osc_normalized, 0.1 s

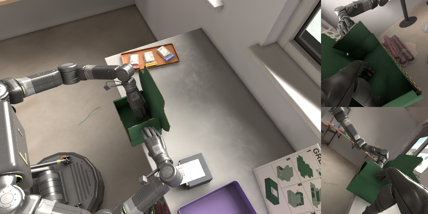R 587 -155 851, -1 52 -85, -2 85 52, 96, tips 15 -12 123, 21 107 124, 4 106 125, -12 107 122, -28 102 103. L 601 59 776, 1 -1 -100, -6 100 -1, 68, tips 15 -4 124, 21 -89 125, 4 -85 125, -12 -87 121, -27 -89 109. Base. Camera 480 -507 1817, 21 45 -87, 92 -40 1

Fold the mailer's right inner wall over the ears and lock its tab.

[0.000, 0.037, -0.044, -0.043, -0.004, 0.002, -1.00, 0.000, 0.000, 0.000, 0.000, -0.007, 0.000, 0.000, 0.000, 0.000, 0.000, 0.000, 0.000, 0.000, 0.000, 0.000, 0.000, 0.000, 0.000, 0.000, 0.000, 0.000, -0.11, 0.000, 0.000, 0.000, 0.000, 0.000, 0.000, 0.000, 0.000, 0.000, 0.000, 0.000, 0.000, 0.000, 0.000, 0.000, 0.000, 0.000, 0.000]
